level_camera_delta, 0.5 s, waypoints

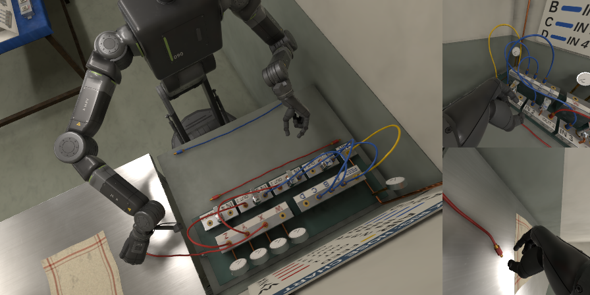R -362 968 11, -50 86 5, -13 -1 -99, 12, tips 15 28 124, 15 66 125, 6 44 74, -10 40 66, -22 39 59. L 204 892 404, -15 72 -68, -98 0 22, 13, tips 15 -27 124, 15 -66 125, 7 -43 74, -10 -40 66, -21 -39 60. Base. Camera 1076, -6 93 37, 100 7 0

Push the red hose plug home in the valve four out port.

R484516501507513530503t500498500i499502500m500500500r500500500l501500500 L500500500500500500501t501501500i500500500m500500500r500500500l500500500 B500500500
